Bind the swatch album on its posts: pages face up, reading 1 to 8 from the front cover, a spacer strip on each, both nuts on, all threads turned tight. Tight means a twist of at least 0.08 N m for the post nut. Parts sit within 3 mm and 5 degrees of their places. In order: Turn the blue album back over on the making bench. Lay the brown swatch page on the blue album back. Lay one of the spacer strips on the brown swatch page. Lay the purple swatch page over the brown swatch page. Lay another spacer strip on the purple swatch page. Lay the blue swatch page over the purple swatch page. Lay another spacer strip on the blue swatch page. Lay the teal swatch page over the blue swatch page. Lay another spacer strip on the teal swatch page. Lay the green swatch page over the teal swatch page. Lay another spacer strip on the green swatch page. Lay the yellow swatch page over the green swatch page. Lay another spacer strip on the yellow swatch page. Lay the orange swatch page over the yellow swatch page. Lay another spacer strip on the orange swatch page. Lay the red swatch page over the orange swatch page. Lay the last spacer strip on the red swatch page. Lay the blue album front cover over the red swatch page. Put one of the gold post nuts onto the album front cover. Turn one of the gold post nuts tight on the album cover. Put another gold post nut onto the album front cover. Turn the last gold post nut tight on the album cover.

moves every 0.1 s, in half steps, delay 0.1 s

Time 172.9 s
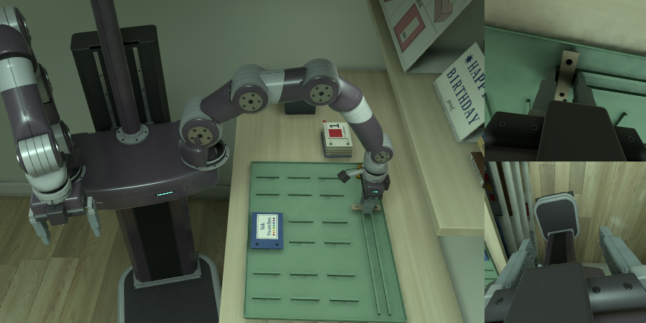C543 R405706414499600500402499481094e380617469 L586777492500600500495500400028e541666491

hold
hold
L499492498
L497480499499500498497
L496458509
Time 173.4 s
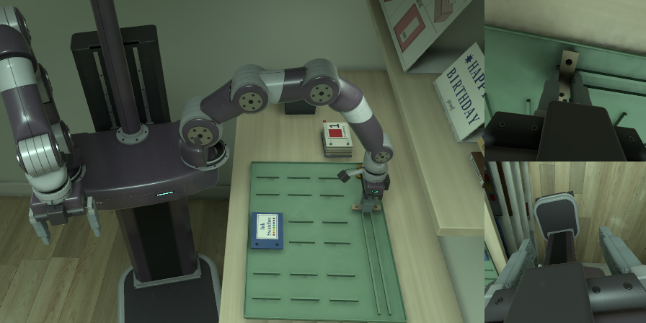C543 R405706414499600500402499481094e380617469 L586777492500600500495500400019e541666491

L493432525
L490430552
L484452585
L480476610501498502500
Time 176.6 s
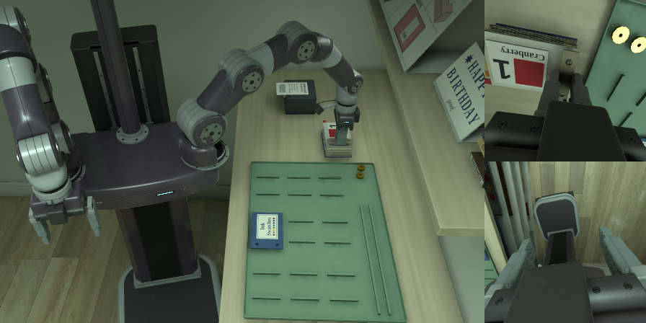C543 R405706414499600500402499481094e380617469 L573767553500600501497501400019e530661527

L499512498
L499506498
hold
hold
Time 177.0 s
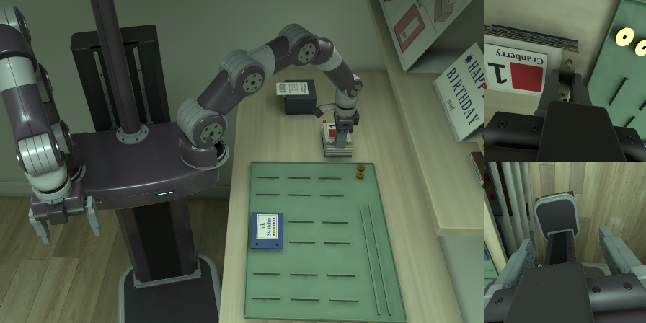C543 R405706414499600500402499481094e380617469 L573769554500600501497501400019e531663528

L499500498499500498509
hold
L499498498500500500500
hold
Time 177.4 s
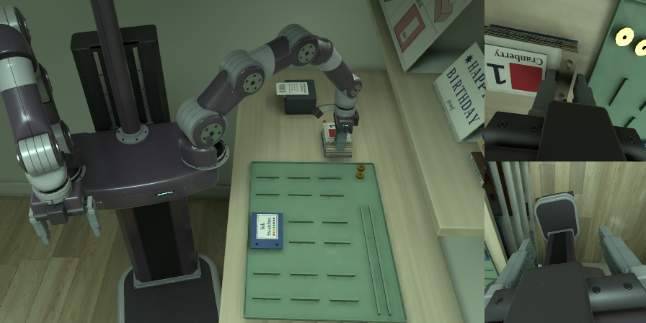C543 R405706414499600500402499481094e380617469 L573769553500600500497500400028e531663528

L498496501
L497484499
L496470498
L487462485500492500500
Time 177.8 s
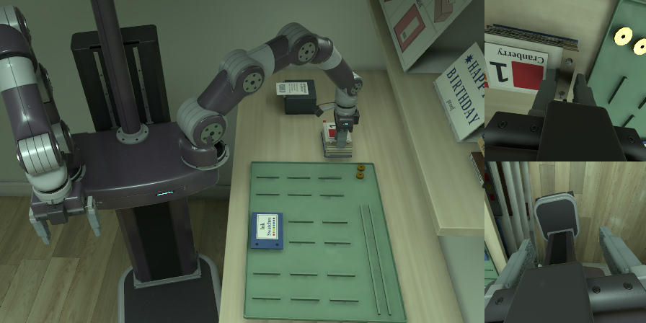C543 R405706414499600500402499481094e380617469 L573767554500600500497500400028e530662528

L475464468500484500500
L457476441500470500500
L438492416500456500500
L425498400500446500500
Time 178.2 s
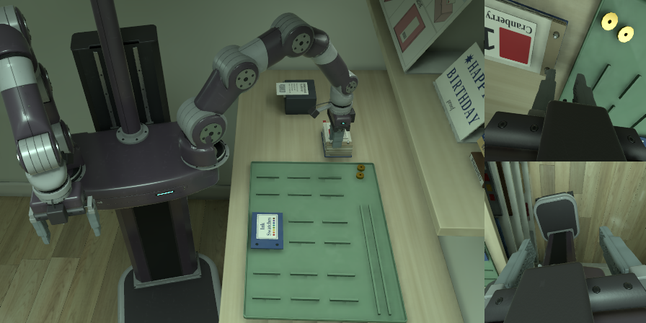C543 R405706414499600500402499481094e380617469 L564761541500600501519501402028e525650520

L419498394498444501500
L418498393498442501500
L418498393499442503500
L416498394499442503500
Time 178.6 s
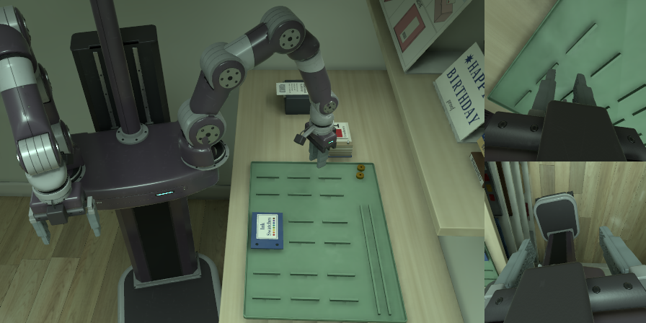C543 R405706414499600500402499481094e380617469 L550761521501600501554500416028e520643511

L416500394498442501500
L416504394498444501500
L417510395498444501500
L419516394498442501500
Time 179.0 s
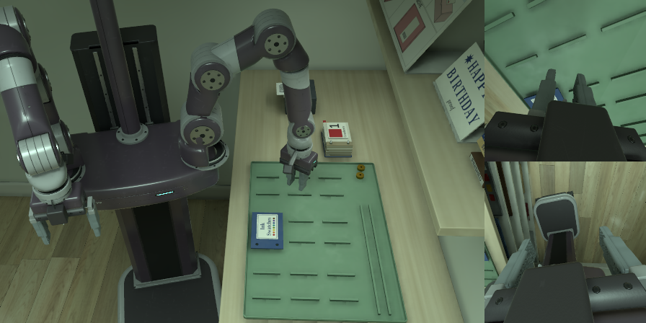C543 R405706414499600500402499481094e380617469 L532762497500600501585500447028e514637497

L420522396498444501500
L426524406500448500500
L442518423500456500500
L462512446498472501500
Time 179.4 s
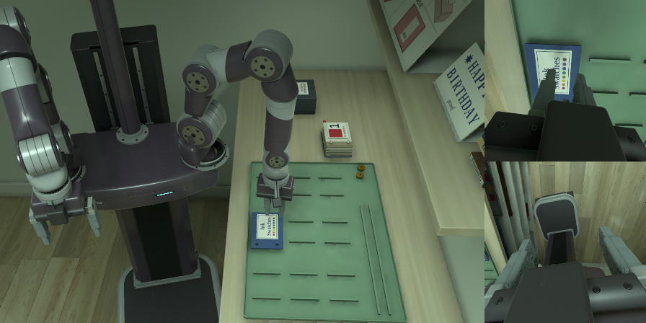C543 R405706414499600500402499481094e380617469 L516767476501600501599500485028e510640479

L479506471497486502500
L493502488497494502500
hold
hold
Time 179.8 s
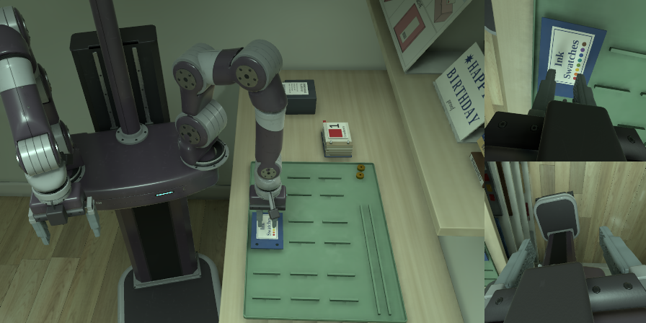C543 R405706414499600500402499481094e380617469 L512769470500600500600500495028e504643474

hold
L500506500500500500540
L499516498500500500540
L499522498499500498540
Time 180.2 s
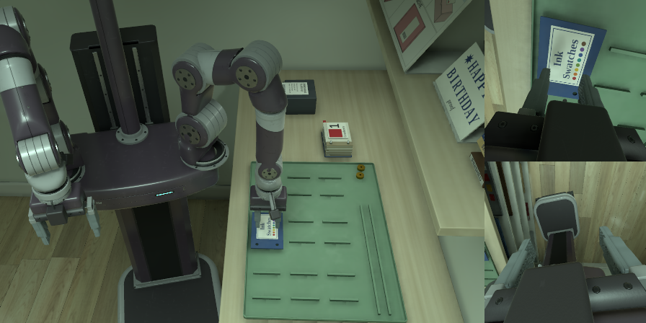C543 R405706414499600500402499481094e380617469 L512771470500600500600500495068e504644474

L500522500499500498526
L500522500
L498520501
L498514501
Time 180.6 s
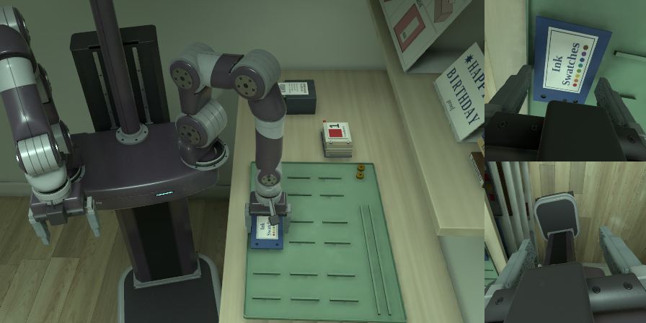C543 R405706414499600500402499481094e380617469 L512776470500600500600500495094e504649474

L500508500
hold
L498500501
hold
hold
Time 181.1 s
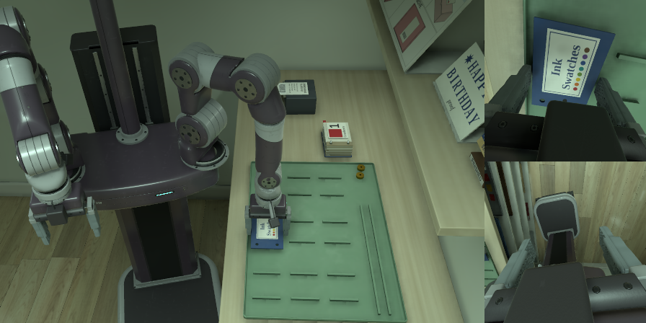C543 R405706414499600500402499481094e380617469 L512777470500600500600500495094e503651474

L500498500500500500493
hold
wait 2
L498498501
L498488501500500500497
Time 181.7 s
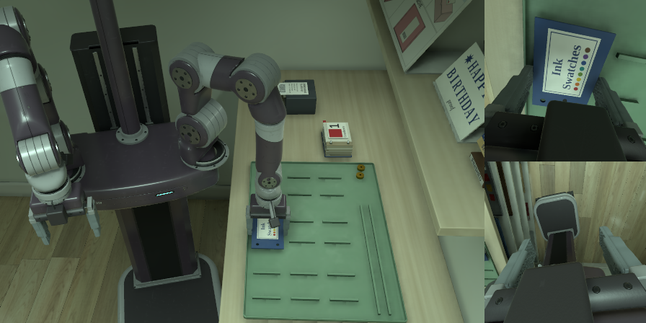C543 R405706414499600500402499481094e380617469 L512777470500600500600500495089e504651474

L499472503
L505446513500500500497
L515426526
L531430554
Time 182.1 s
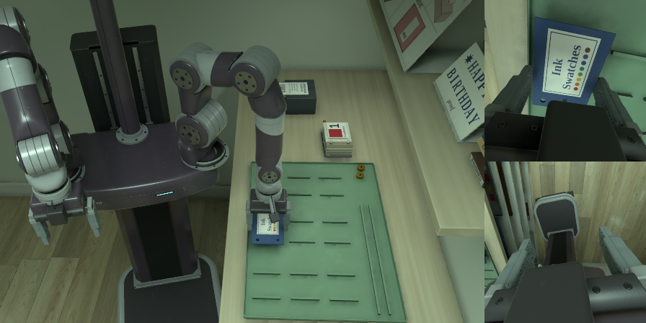C543 R405706414499600500402499481094e380617469 L513771471501600500600499495089e504645475

L546448580
L556472599
L558494605
L558504610
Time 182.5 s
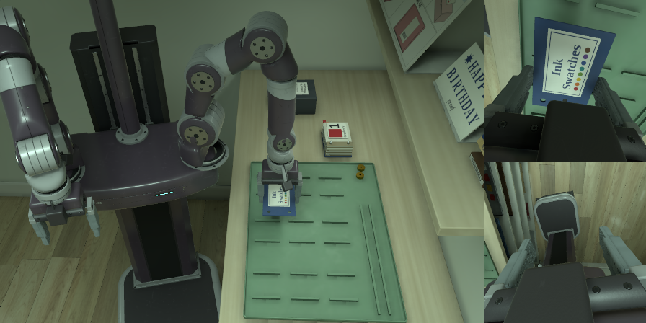C543 R405706414500600500402500481094e380617469 L522759487500600499600500495089e511633488

L559508611502498499500e529516580
Re501496497 L559506611e515522574
L559500611
L561498610
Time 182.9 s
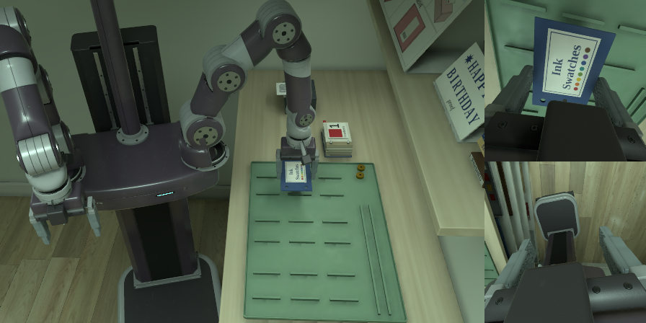C543 R405706414499600500402500481094e380616468 L538759514500600499600500496089e517636509

L562500609
L563498611
L563498614503498498500
L562498612
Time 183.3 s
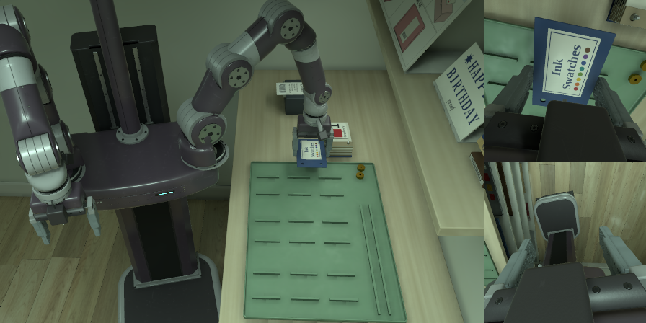C543 R405706414499600500402500481094e380616468 L551759538500600499600500496089e521643522

L561500608
L555500596
L545502578
L529508550
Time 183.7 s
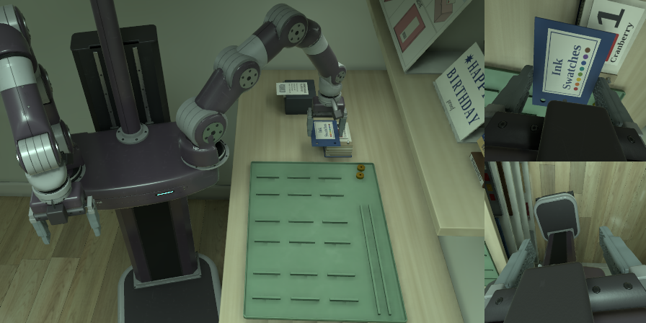C543 R405706414499600500402499481094e380616468 L563760560500600500600500497089e524653532

L513514527
L505510509
hold
hold
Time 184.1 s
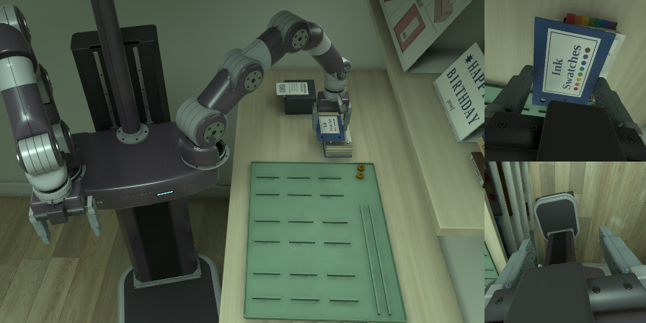C543 R405706414499600500402499481094e380616468 L566762565500600500600500497089e526657534

hold
L512500498
L526502497
L531504498
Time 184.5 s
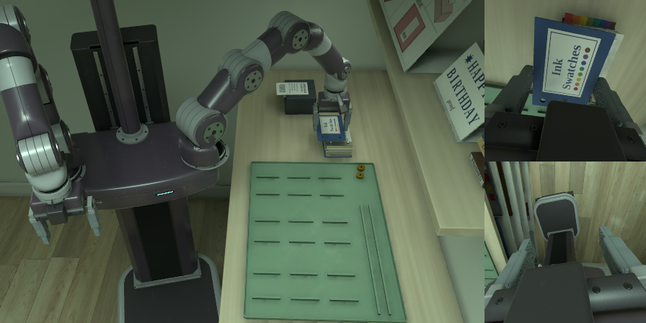C543 R405706414499600500402499481094e380616468 L568762565501600500600499497089e527659534

L527502499
L517502497
L506504499
L500504500
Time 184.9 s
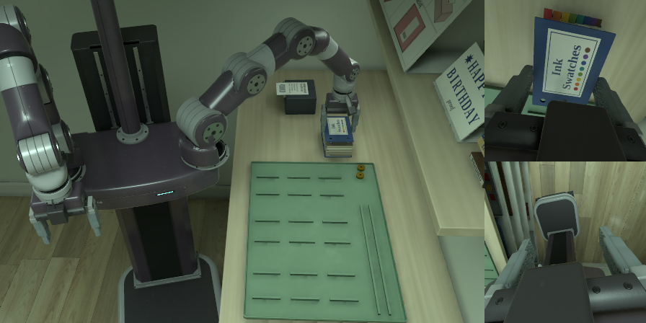C543 R405706414499600500402499481094e380616468 L573764565500600500600500497089e529662534

L499508498
L499514498
L499516498
L499512498
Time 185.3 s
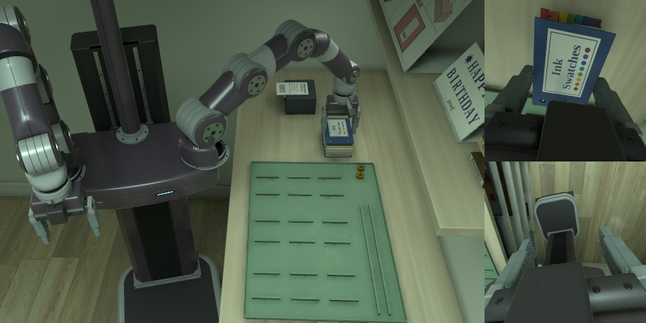C543 R405706414499600500402499481094e380616468 L573766565501600500600499497089e530664534

L499504498
hold
hold
L497500499500500500505
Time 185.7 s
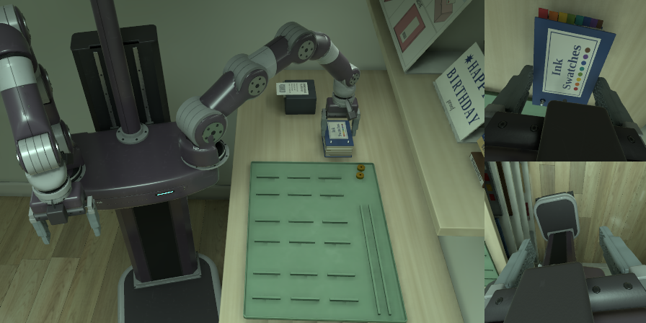C543 R405706414499600500402499481094e380616468 L574768565501600500600499497089e530665534

hold
hold
hold
L499490498
L499478498
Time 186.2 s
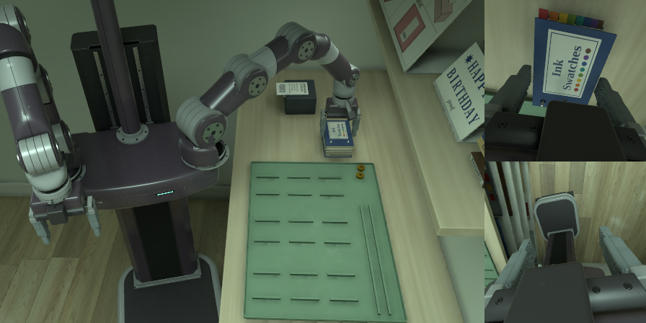C543 R405706414499600500402499481094e380616468 L573768565500600500600500497094e530665534

L502468487500502500500
L507462473500506500500
L514470448500514500500
L525484419500524500500
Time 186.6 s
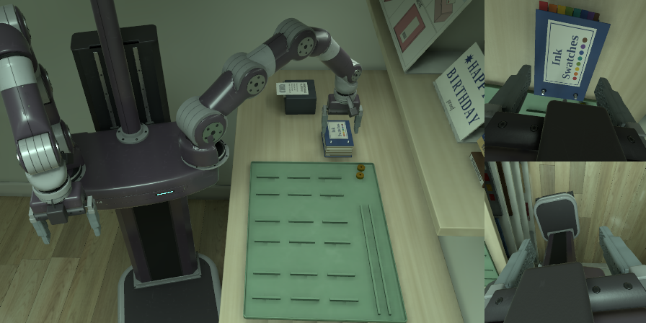C543 R405706414499600500402499481094e380616468 L575761561501600500600499493094e530659530

L535496395500532500500
L538502384498534501500
L534516391498532501500
L529538405500528500500
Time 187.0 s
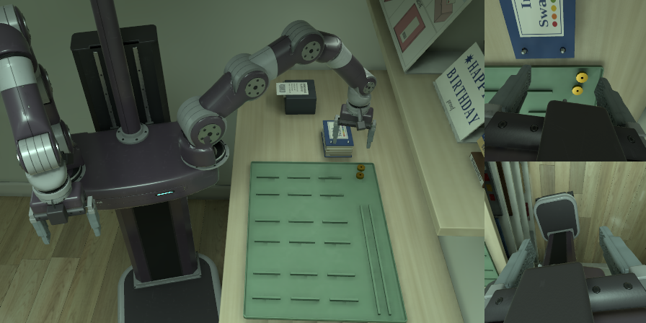C543 R405706414499600500402499481094e380616468 L583761539500600500595500470094e535658517

L520544431499520498500
L512534461497512499500
L504522484
L500508496499502498500
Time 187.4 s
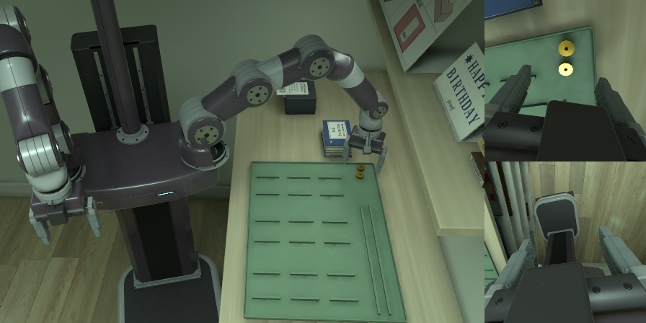C543 R405706414499600500402499481094e380616468 L587769526500600500591500458094e539663512

hold
hold
hold
L498508501500500500460
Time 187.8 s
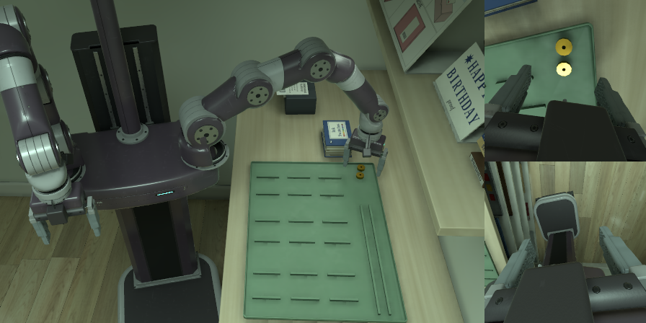C543 R405706414499600500402499481094e380616468 L587770525500600500590499457094e540664512

L497516502500500500460
L497522502500500500460
L497524502500500500474
L496522500
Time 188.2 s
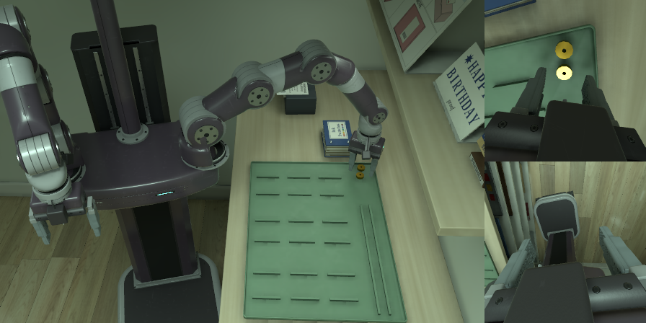C543 R405706414499600500402499481094e380616468 L587774526500600500590500457038e541667512

L497518499
L500514500
L500510500
hold
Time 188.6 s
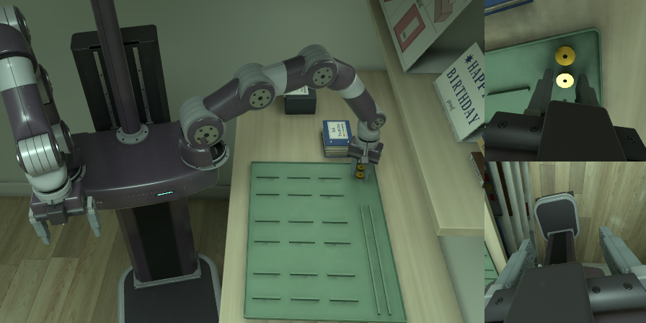C543 R405706414499600500402499481094e380616468 L587778526500600500590500457035e542670513

hold
hold
L497498499500500500478
hold
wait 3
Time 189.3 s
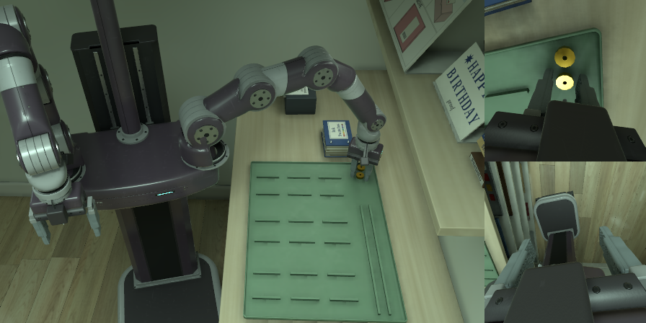C543 R405706414499600500402499481094e380616468 L587779526500600500590500457026e542670513

hold
L499490498
L497480499
L498458504500494500500
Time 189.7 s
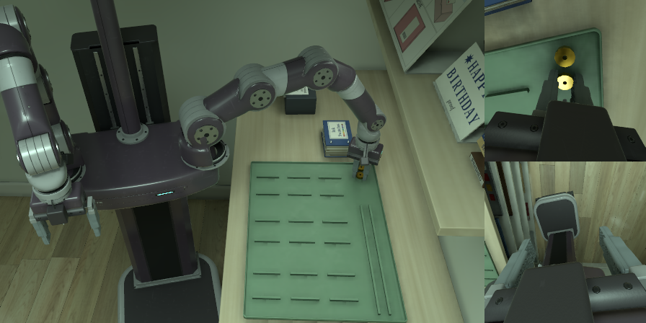C543 R405706414499600500402499481094e380616468 L587778526500600500590500457022e541669512

L494430510500482500500
L490420519500464500500
L484430532501440502500
L483456542501422502500
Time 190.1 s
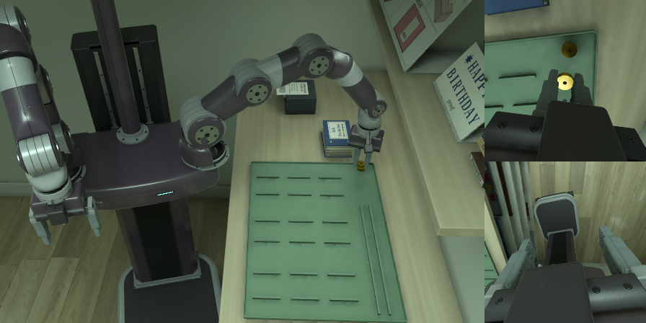C543 R405706414499600500402499481094e380616468 L586766528501600500596499471022e538660513

L482480549501412502500
L481494552500408500500
L480498550500408500500
L479498551503406501500
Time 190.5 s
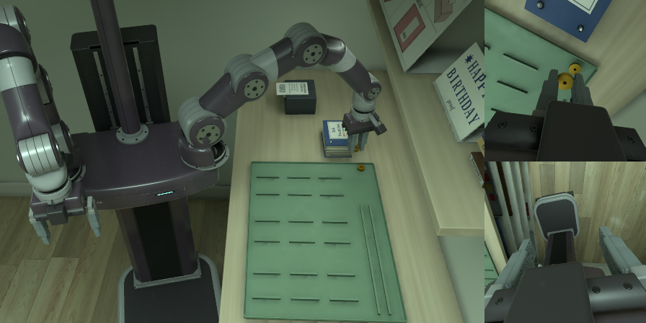C543 R405706414499600500402499481094e380616468 L582760539500600499594500534022e534657518

L479498551503408501500
L480498546500414500500
L483498539500424500500
L487498530503444501500
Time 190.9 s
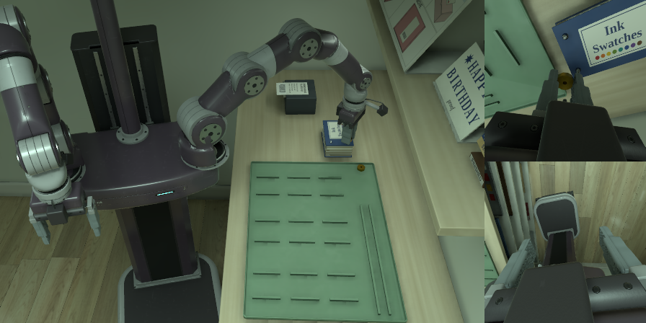C543 R405706414499600500402499481094e380616468 L577760551500600499544501590022e531658526

L491498517503468501500
L496498505500486500500
hold
hold
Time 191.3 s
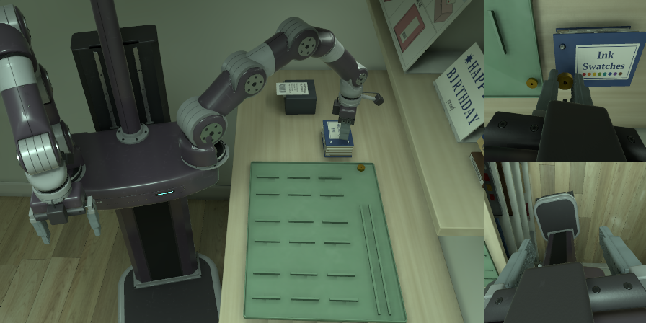C543 R405706414499600500402499481094e380616468 L576760554500600500523500597022e530658527

L507500496502500499500
L516504496
L518508495
L513510495
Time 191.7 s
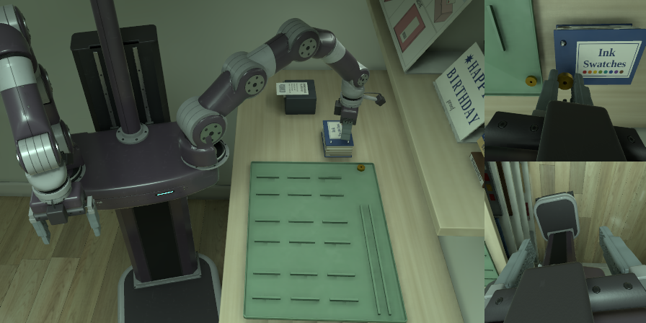C543 R405706414499600500402499481094e380616468 L578761554500600500523500597022e532660527

L505508497501500497500
L500506500
hold
L499502498
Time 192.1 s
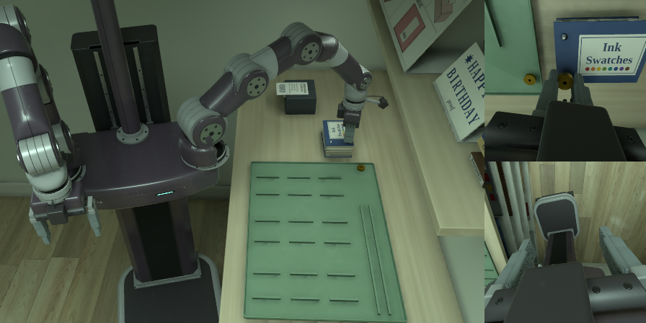C543 R405706414499600500402499481094e380616468 L580763554501600500523499597022e533661527

hold
hold
hold
hold
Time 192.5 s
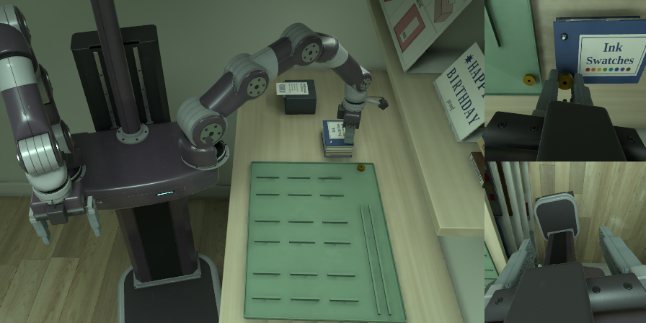C543 R405706414499600500402499481094e380616468 L580764554501600500523499597022e533662527

L497502499
L497508499
L499508498
L499506498500506500500
L498502501500528500500
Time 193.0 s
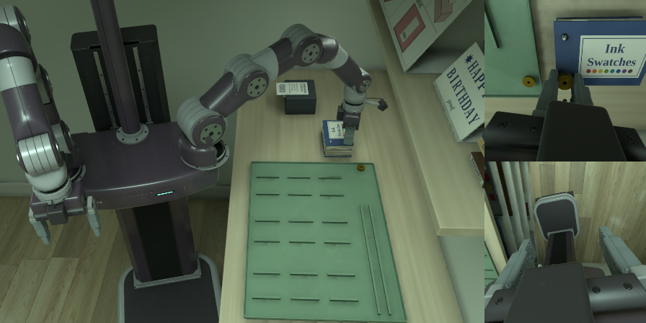C543 R405706414499600500402499481094e380616468 L580765553501600500523499597022e533663527

L498502501500554500500
L498502501501584502500
L498502501502608499500
L498502501502616499500
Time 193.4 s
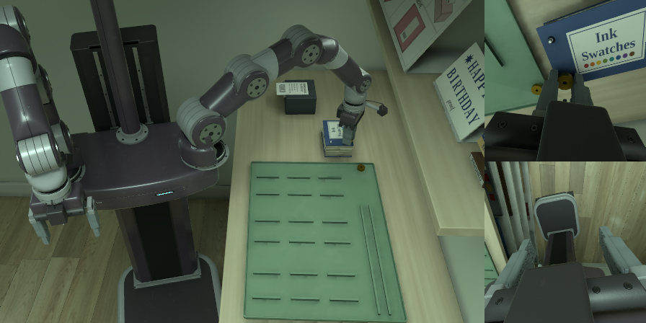C543 R405706414499600500402499481094e380616468 L580765554501600500559500581022e533663527

L500502500500620500500
L500502500500618500500
L500502500502618499500
L500502500502618499500
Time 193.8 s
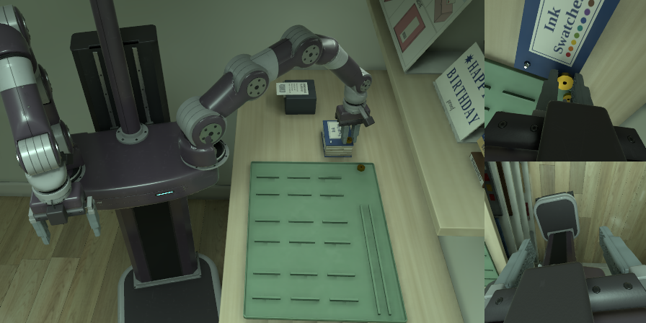C543 R405706414499600500402499481094e380616468 L580765554501600500600499495022e533664527

L500502500500618500500
L500502500500616500500
L500502500502620499500
L500502500502620499500
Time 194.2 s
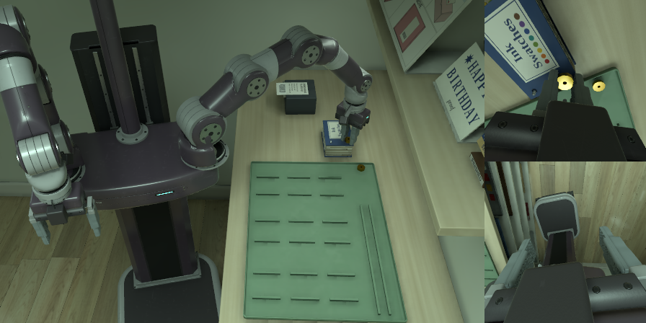C543 R405706414499600500402499481094e380616468 L580766554500600500568500426022e533664527

L502502499500620500500
L502502499500618500500
L499502498501618497500
L499502498499618498500
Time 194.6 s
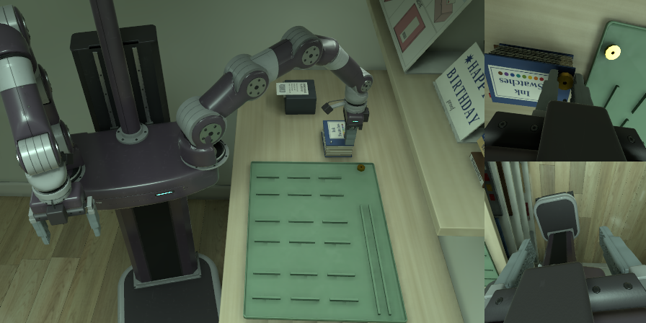C543 R405706414499600500402499481094e380616468 L581766553501600500473501404022e533664527

L499502498500618500500
L499502498502618499500
L499502498500618500500
L497502499500618500500
